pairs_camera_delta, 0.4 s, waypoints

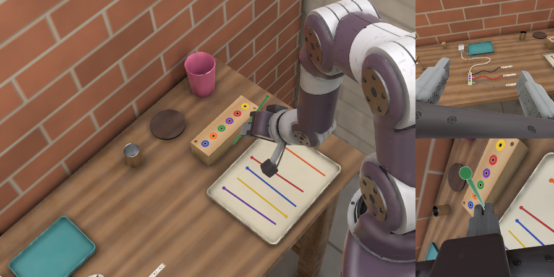R 89 -19 1175, -46 2 89, 87 23 44, 2. L 5 367 716, -62 -40 68, 79 -38 49, 94. Camera 1098, -8 -55 -83

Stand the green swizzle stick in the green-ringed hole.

R: position x=-28 y=-21 z=+11 rotation rx=+16.9 ry=-0.1 rz=-32.8 grip=-2 | L: position x=+0 y=+0 z=+0 rotation rx=+0.0 ry=+0.1 rz=+0.0
